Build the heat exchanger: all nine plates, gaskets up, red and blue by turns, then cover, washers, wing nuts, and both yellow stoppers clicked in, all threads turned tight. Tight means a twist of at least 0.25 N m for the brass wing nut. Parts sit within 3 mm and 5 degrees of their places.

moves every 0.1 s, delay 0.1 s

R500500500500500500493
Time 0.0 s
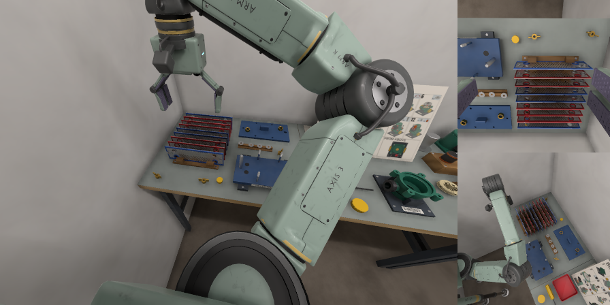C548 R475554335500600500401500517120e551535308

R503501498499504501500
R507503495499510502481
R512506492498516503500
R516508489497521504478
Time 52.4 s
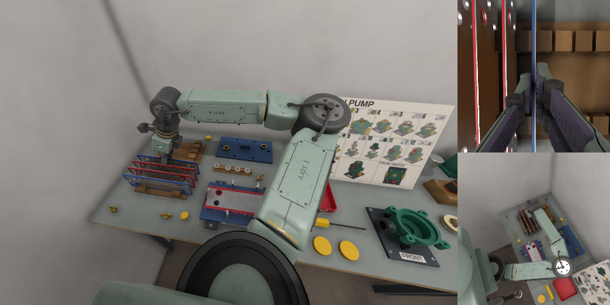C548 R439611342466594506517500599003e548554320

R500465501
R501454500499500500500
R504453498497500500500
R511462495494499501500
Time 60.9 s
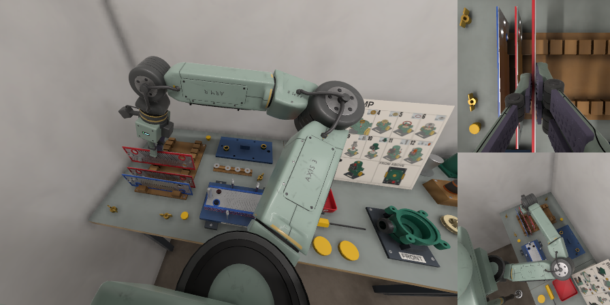C548 R440589334466594502517504599003e549546317

R544486489479500504500
R555492485473500504500
R559494483470500504500
R560498482468499505500
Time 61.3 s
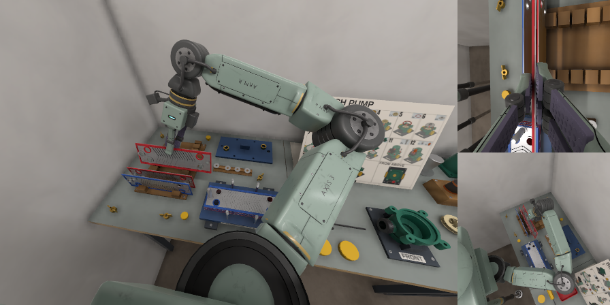C548 R461584328459586470516539591003e564560310

R558504482468499505500
R556509482468499504500
R553513483468499504500
R551517484468499504500
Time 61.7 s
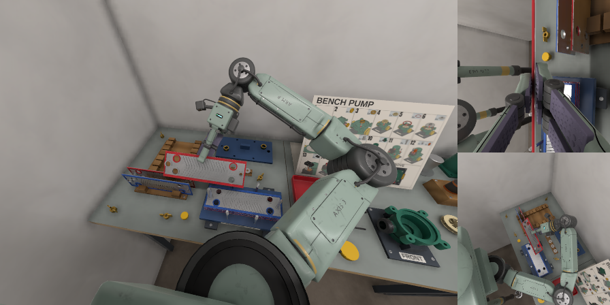C548 R482586321454564438511573568003e573574302

R551520484468500505500
R543519486472500504500
R537518487476499503500e510513479
R530519490481498502500e510484484
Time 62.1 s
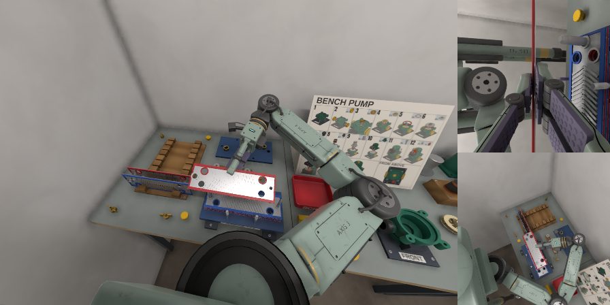C548 R505595314451524417504597526003e581591288

R518521494489499501500e507477491
R508520497494500500500e503488496
R502513499e500499500
R500507500
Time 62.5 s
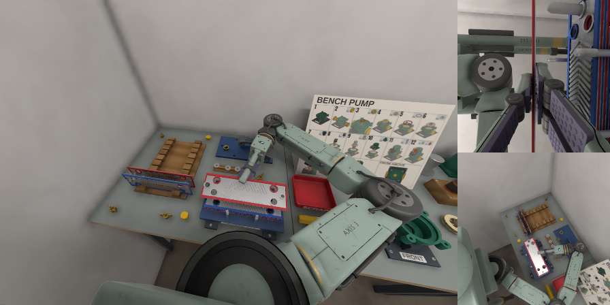C548 R509601313451514414502599515003e582585286

hold
hold
hold
R501503500
R501506500
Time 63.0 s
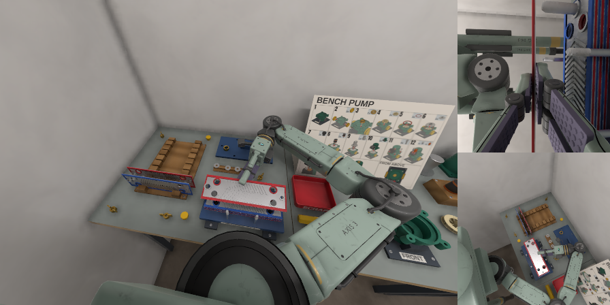C548 R510603313451515414503599515003e582586286

R500510500
R500512500
R500514500
R500515501501500500500
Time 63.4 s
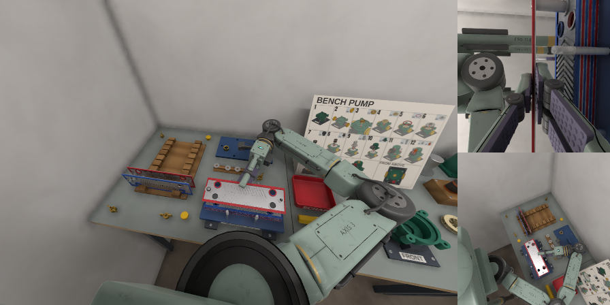C548 R510607313451514414503599515003e582588286

R500514501
R500513501
hold
R500502501
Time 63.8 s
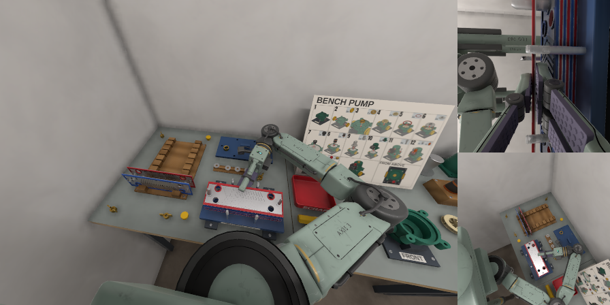C548 R510613313451515414503599515003e582592286

hold
hold
R500499501500500500510
R501498502500500500507e500493502
R504498507e499481507
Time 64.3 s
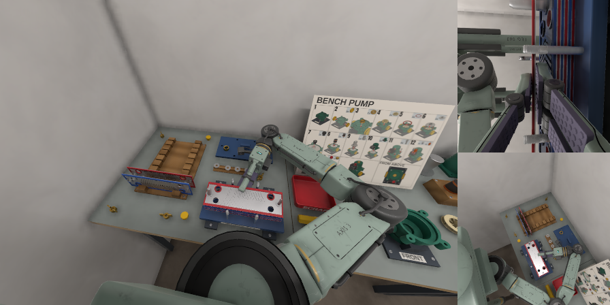C548 R510613313451515414503599515009e582592286

R507499513501500500500e496468514
R509497517502500500500e494461516
R509493518506500499500e492457514
R504484512514500498500e497459501
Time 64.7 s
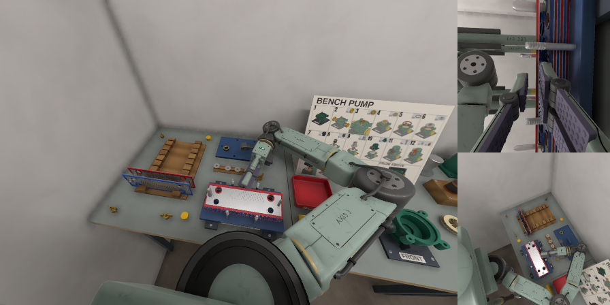C548 R513612320451518415503598519013e579576292

R495474506523500496500e501460490
R476472501527500495500e500460488
R458475500527500495500e496463492
R446478500526500496500e492464497
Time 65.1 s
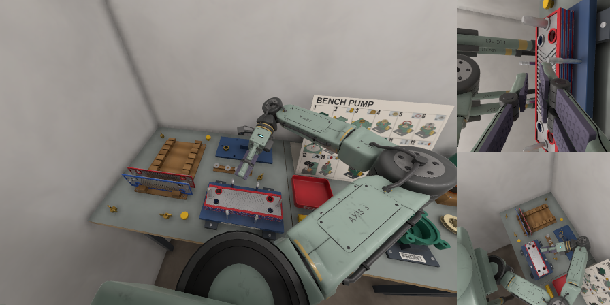C548 R506602321453547425508587549013e579563289

R443480499525500496500e490470501
R440480498525501496500e489482508
R439481498525501497500e487491515
R440485500524501497500e483493522
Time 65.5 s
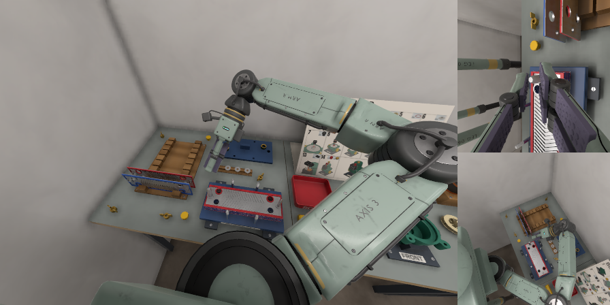C548 R478592321458577452513557581013e573549292

R438489500524501497500e477493528
R437499499525501497500e471495534
R439510499524501497500e466500539
R443519500522501498500e462504540
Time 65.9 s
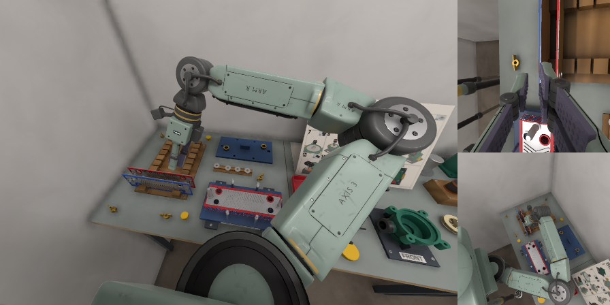C548 R452592321464592484516523596013e561547307

R449524501520500498500e460503536
R463520500514500499500e467504527
R477512500509501500500e479501515
R490507500
